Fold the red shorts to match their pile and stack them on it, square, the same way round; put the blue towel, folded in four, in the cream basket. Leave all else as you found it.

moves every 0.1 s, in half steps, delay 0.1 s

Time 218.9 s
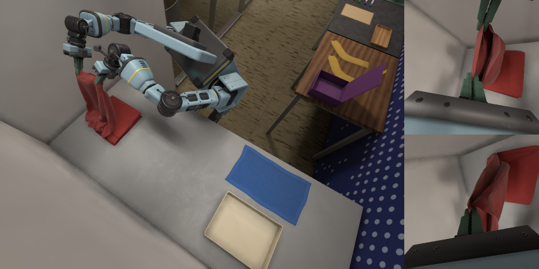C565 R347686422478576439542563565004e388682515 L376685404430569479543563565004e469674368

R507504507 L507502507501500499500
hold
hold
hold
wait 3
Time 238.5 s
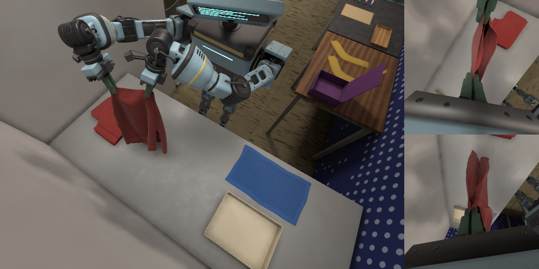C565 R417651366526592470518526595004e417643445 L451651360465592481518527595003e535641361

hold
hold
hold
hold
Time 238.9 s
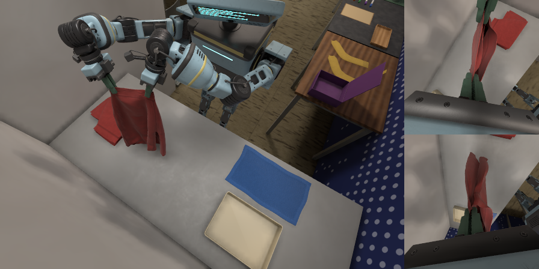C565 R417651366526592470518526595004e417643445 L451651360465592481518527595003e535641361

hold
hold
hold
hold
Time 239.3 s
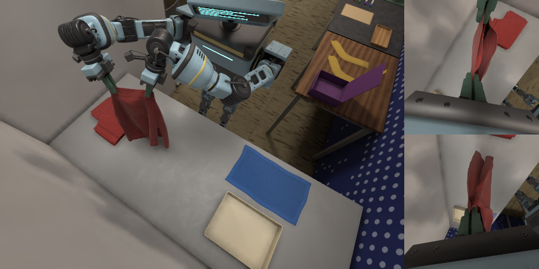C565 R417651366526592470518526595004e417643445 L451651360465592481518527595003e535641361

hold
hold
hold
hold
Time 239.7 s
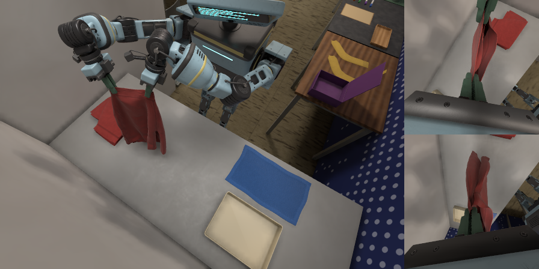C565 R417651366526592470518526595004e417643445 L451651360465592481518527595003e535641361

hold
hold
hold
hold
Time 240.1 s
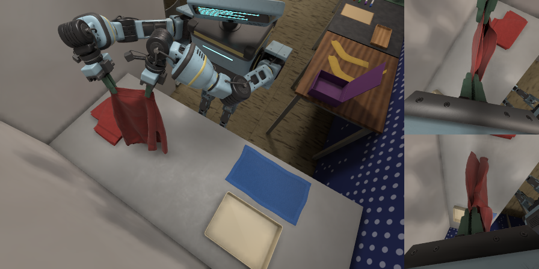C565 R417651366526592470518526595004e417643445 L451651360465592481518527595003e535641361

hold
hold
hold
hold
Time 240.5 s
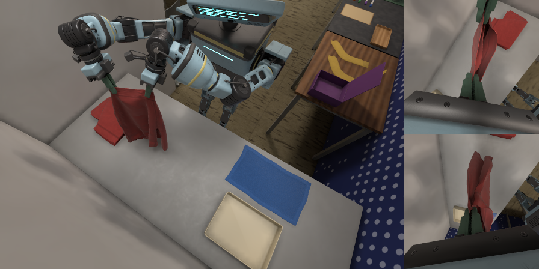C565 R417651366526592470518526595004e417643445 L451651360465592481518527595003e535641361

hold
hold
hold
hold
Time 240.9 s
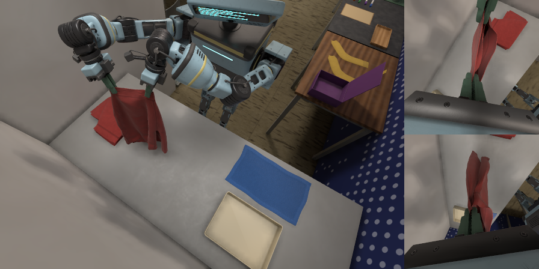C565 R417651366526592470518526595004e417643445 L451651360465592481518527595003e535641361

hold
hold
hold
hold
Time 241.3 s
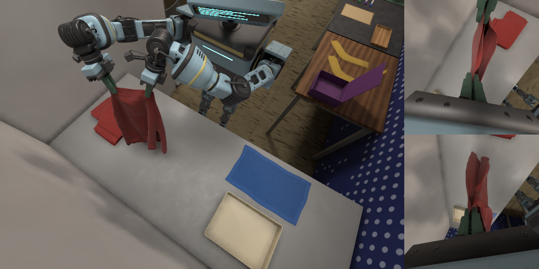C565 R417651366526592470518526595004e417643445 L451651360465592481518527595003e535641361

hold
hold
hold
hold
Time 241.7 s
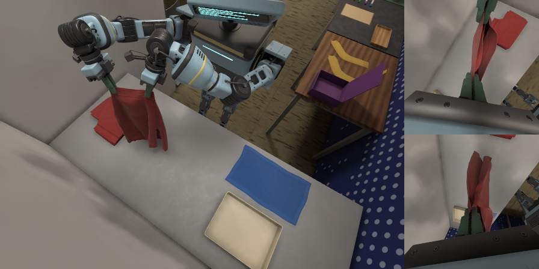C565 R417651366526592470518526595004e417643445 L451651360465592481518527595003e535641361

hold
hold
hold
hold
